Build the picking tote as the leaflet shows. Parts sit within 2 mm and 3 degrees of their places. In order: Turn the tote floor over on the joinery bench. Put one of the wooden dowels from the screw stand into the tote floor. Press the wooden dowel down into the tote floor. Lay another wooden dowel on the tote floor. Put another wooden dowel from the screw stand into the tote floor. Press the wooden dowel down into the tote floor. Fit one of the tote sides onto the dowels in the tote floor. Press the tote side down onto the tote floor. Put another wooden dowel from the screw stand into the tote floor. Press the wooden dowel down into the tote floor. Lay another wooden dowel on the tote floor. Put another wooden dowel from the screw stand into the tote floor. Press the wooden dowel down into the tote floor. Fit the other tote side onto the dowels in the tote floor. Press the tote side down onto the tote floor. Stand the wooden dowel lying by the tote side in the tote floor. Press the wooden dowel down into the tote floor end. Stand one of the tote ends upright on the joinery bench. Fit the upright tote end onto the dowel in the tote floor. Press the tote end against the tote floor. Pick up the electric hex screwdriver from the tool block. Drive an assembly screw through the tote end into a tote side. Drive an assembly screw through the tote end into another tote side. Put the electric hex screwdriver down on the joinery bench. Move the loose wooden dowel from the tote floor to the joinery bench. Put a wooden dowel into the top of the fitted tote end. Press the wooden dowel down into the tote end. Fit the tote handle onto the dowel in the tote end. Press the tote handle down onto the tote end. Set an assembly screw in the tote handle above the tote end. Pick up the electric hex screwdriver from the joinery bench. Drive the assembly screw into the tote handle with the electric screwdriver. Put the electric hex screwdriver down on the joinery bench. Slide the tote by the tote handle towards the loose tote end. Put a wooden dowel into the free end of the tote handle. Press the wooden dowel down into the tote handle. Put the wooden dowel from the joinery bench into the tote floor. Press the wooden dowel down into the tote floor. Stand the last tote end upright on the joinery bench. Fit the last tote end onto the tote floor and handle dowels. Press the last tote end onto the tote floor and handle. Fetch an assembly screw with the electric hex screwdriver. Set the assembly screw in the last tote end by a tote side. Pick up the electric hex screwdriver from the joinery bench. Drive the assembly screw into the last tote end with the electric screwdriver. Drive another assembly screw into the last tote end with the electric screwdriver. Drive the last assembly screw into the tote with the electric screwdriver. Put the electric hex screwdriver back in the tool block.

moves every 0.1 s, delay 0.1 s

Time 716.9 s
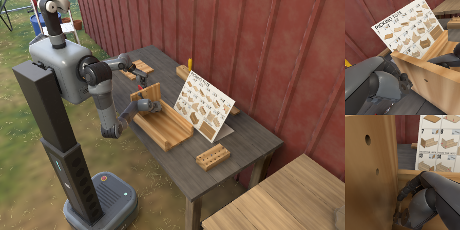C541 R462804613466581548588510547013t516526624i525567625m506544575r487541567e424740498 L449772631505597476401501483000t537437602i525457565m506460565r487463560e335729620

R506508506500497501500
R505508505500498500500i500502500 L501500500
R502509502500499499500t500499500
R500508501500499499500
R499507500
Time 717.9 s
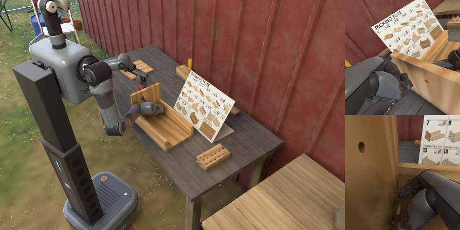C541 R464811615464581547586509550024t517518624i526573625m506544575r487541567e428741502 L449772631505597476401501483000t537437602i525457565m506460565r487463560e336729620

hold
hold
R500500500499501501500t500504500i500496500
R499500500498502502500t500505500i500495500
Rt500505500i500494500
Rt500504500i500494500
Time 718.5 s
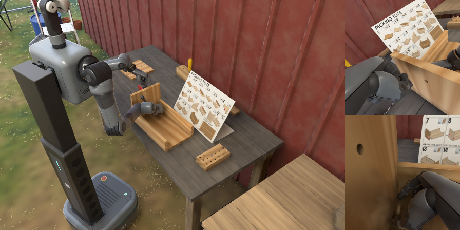C541 R464811615464581546587511549018t517522624i526570625m506544575r487541567e428741502 L449772631505597476401501483000t537437602i525457565m506460565r487463560e336729620

Rt500504500i500495500
Rt500504500
Rt500501499i500497499
Rt500505499i499493498m500500498r500500498
Rm500500497r500500497
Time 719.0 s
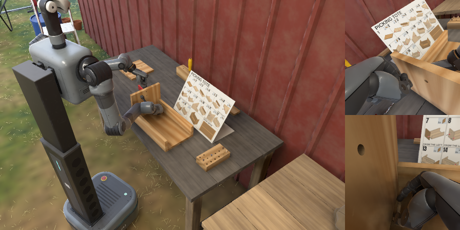C541 R464811615464581546587511549013t517525623i525565625m506544575r487541567e428741502 L449772631505597476401501483000t537437602i525457565m506460565r487463560e335729620

R501500500t500506499m500500497
R502500498t500506499i499495499m500500497r500500497
R503500495m500500497r500500497
R504499491499500499500t500504499i500496499m500500497
R505499488498500499500t500504499i500495498m500500497r500501498
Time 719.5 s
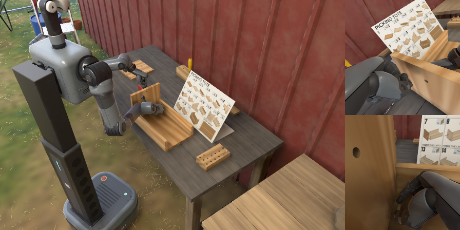C541 R465811613464581546587511549005t517530623i525559624m506544570r487541562e428741502 L449772631505597476401501483000t537437602i525457565m506460565r487463560e335729620

R506498485497500498500t500502500i500500499m500500497r500501498
R507497483496500497500t500496501i501508502m500500506r500499505
R508497482496500496500r500499506
R507498483496500497500
R505499490
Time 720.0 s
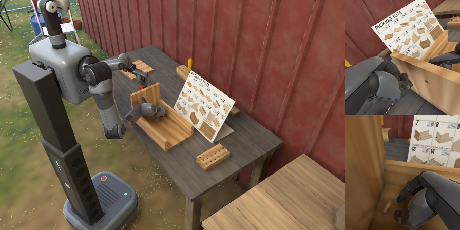C541 R469810603469586540587510548008t517529623i525564625m506544574r487540566e429739494 L449772631505597476401501483000t537437602i525457565m506460565r487463560e336729620

R502500497m500500501
hold
hold
hold
R496496505504504504500t500501500i500498500
R492493510507509509500t500503500i500496500
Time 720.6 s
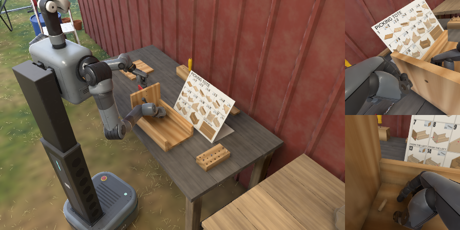C541 R470810603468586540588510547009t517528623i525564625m506544575r487540566e429739494 L449772631505597476401501483000t537437602i525457565m506460565r487463560e336729620

R490493512508510510500i500495500e486503506
R491495513507508508500t500503500i500495500
R491499512505505506500t500503501
R491501512504502504500e499501506
R492503510504500502500t500503500e504500504
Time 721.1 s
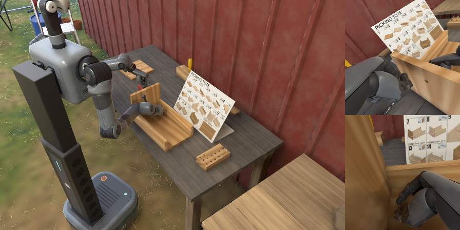C541 R464807610462575555591519536002t517532624i524558625m506544575r487540566e422740497 L449772631505597476401501483000t537437602i525457565m506460565r487463560e335729620

R495505507503500502500t500503499i500496499m500500499e504500503
R496506504t499502500i500499500m500501500e502501503
R498507501t500504499i500497499m500500499
R500506500t499500500i500502500m500500501
R502506498499500499500
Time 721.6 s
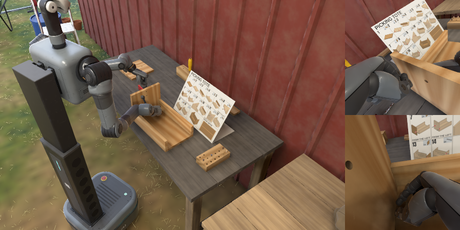C541 R462810613461572557591520537000t517537623i524555624m506544574r487540566e424741499 L449772631505597476401501483000t537437602i525457565m506460565r487463560e336730620

R504503495t500499501i500502501
R505500492498500498500
R506500491497500498500
R506499491497500498500
R506500491497500498500
